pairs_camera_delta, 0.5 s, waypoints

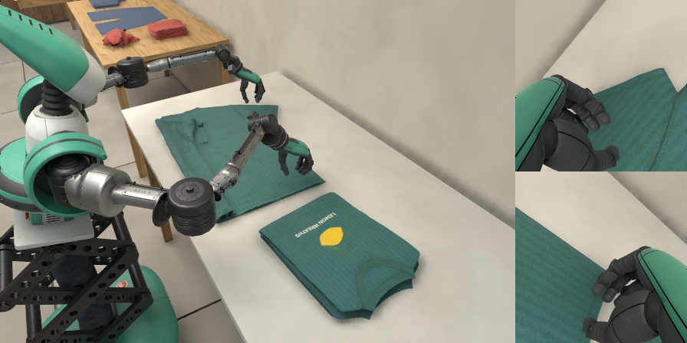R 107 -6 1207, 4 80 60, 89 -30 35, 27, tips 15 26 125, 21 68 125, 4 67 125, -13 68 122, -27 70 109. L -22 -288 1584, 2 80 60, -98 13 -14, 26, tips 15 -26 124, 21 -67 125, 4 -68 125, -12 -67 122, -28 -70 109. Base. Camera 793, -4 -80 -60

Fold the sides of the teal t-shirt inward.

R: position x=+0 y=+0 z=+0 rotation rx=-0.5 ry=-0.1 rz=+0.6 thumb thumb_x=+0 thumb_y=+0 thumb_z=+0 index index_x=+0 index_y=+1 index_z=+0 middle middle_x=+0 middle_y=+1 middle_z=+0 ring ring_x=+0 ring_y=+0 ring_z=+0 little little_x=+0 little_y=+0 little_z=+0 | L: position x=+0 y=+0 z=+0 rotation rx=-0.3 ry=-0.6 rz=+0.3 grip=-1 thumb thumb_x=+0 thumb_y=+1 thumb_z=+0 index index_x=+0 index_y=+0 index_z=+0 middle middle_x=+0 middle_y=+0 middle_z=+0 little little_x=+0 little_y=+1 little_z=+0 | base forward=+21 left=+0 turn_left=+0.0
